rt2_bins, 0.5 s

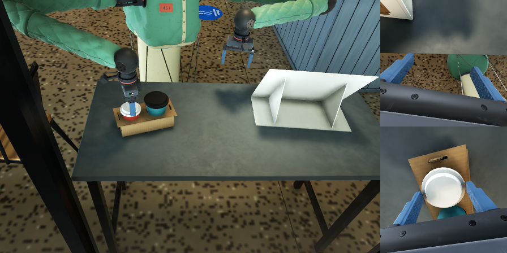R 650 -337 956, 0 0 -100, -100 0 0, 80. L 531 176 991, 0 0 -100, -49 -87 0, 106. Base. Camera 1547 -464 1765, -64 28 -72, 34 94 6

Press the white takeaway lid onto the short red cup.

0 121 113 161 128 129 128 10 128 128 128 128 128 128 10 128 128 128
